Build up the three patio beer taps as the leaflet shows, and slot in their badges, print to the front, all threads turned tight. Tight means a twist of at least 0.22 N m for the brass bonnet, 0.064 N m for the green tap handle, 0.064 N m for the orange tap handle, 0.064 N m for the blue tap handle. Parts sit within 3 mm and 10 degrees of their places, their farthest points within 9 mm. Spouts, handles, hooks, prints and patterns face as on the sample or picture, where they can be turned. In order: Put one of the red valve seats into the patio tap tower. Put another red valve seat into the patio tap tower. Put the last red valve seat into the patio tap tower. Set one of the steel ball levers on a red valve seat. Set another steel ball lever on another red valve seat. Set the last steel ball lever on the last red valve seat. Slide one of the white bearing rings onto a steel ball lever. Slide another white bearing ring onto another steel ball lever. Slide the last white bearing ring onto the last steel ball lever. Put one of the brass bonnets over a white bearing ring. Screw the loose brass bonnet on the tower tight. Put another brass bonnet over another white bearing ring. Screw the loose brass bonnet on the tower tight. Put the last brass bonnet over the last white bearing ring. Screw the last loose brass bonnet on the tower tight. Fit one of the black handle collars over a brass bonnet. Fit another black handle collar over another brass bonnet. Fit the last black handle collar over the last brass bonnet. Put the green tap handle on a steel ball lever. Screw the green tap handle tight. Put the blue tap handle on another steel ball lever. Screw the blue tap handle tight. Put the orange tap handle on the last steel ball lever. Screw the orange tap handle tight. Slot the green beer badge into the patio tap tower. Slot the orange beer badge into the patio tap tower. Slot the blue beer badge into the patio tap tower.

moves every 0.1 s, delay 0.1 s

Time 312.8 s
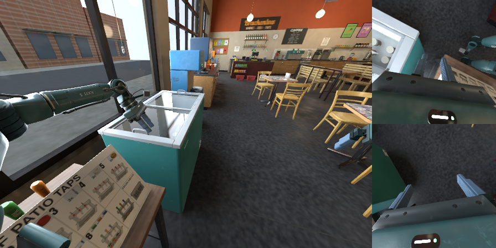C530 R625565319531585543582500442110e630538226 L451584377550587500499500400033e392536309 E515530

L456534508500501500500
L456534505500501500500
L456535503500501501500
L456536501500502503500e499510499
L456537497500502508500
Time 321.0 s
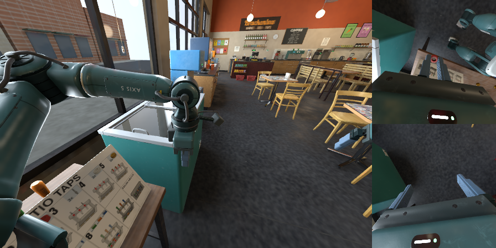C530 R625565319531585543582500442110e630538226 L495576322500600500491500400017e421515318 E515530

B495498516
B492497528
B490496539
B487495549
B485493558
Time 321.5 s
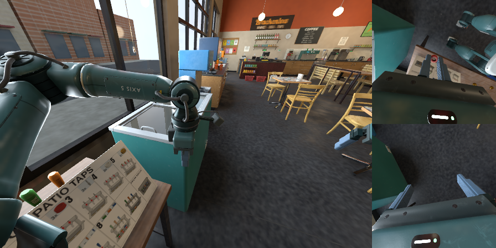C530 R625565319531585543582500442110e630538227 L495576322500600500491500400017e419515316 E515530

B483492566
B482492572
B481491575
B480491578
B480491579
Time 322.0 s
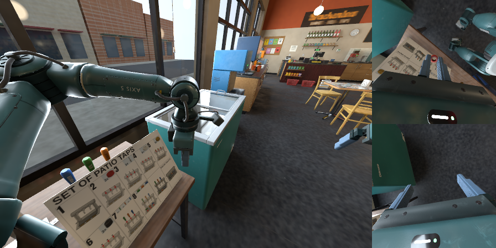C530 R625565319531585543582500442110e630537228 L495576322500600500491500400017e418515315 E515530

B480491577
B481491574
B482491570
B483492564
B485494556
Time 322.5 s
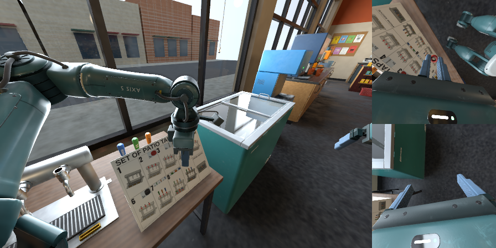C530 R625565319531585543582500442110e630538228 L495576322500600500491500400017e419515316 E515530

B488495547
B491496537
B494497526
B496499514
B499500507
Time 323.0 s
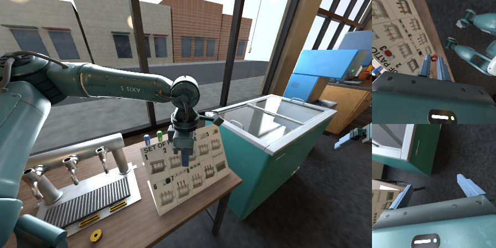C530 R625565319531585543582500442110e630538226 L495576322500600501491500400017e421515318 E515530

B502503509
B504506519
B506510532
B507513543
B508516552
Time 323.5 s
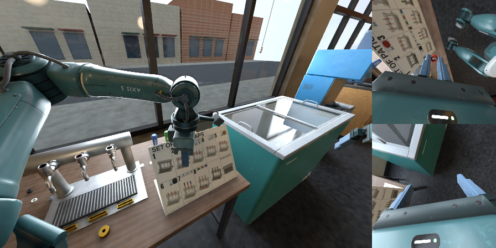C530 R625565319530585543582500442110e629538229 L495576322500600501491501400017e418515318 E515530

B510519560
B511521567
B512522573
B512523577
B512524578
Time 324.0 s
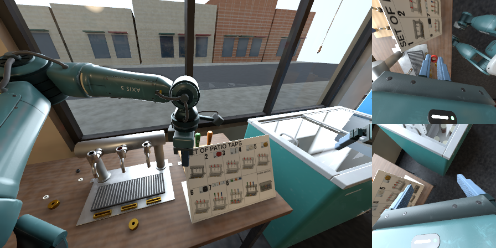C530 R625565319530585543582500442110e629537231 L495576322500600500491500400017e417515317 E515530

L500500500 B512525578
B512524577
B512523574
B511521569
B510519562
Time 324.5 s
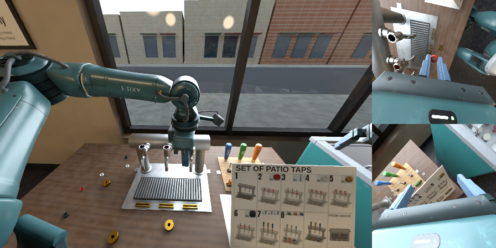C530 R625565319531585543582500442110e629537230 L495576322500600500491500400017e418515317 E515530

B509516554
B508513545
B506511535
B504508525
B502504513
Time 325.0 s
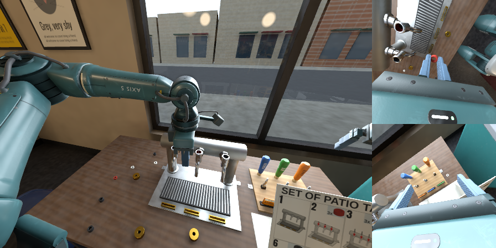C530 R625565319531585543582500442110e630537227 L495576322500600500491500400017e420515318 E515530

hold
hold
hold
hold
hold
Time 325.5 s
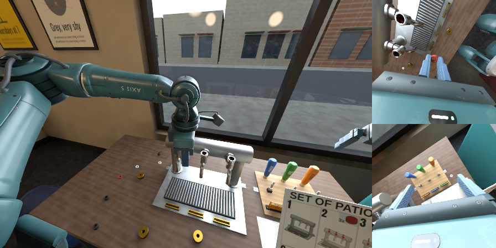C530 R625565319531585543582500442110e630538226 L495576322500600500491500400017e421515318 E515530

hold
hold
L505500501
L511501503
L521503507
L531504511
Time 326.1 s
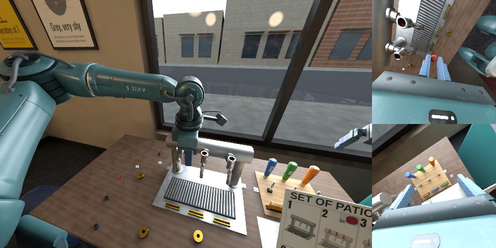C530 R625565319531585543582500442110e630538226 L500577323500600500491500400017e426515320 E515530

L538505515
L542506518
L544505519
L543504520
L541504519
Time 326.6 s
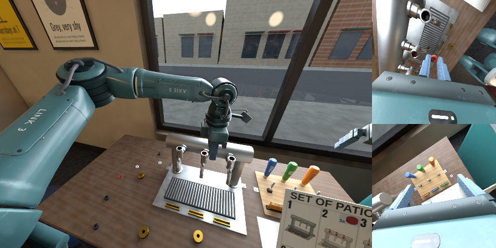C530 R625565319531585543582500442110e630538226 L522579333499600500491500400017e449518323 E515530

L537505517501501499500
L528506513
L518508509
L509510505
L503511501
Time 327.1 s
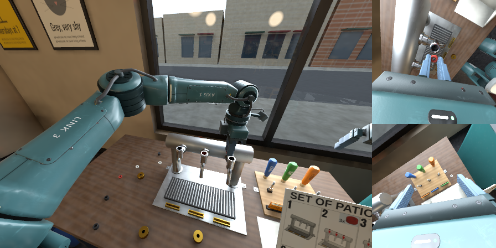C530 R625565319531585543582500442110e630538226 L536583339500600501490501400017e463523322 E515530

L500507500
hold
hold
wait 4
L503501499
L507501499
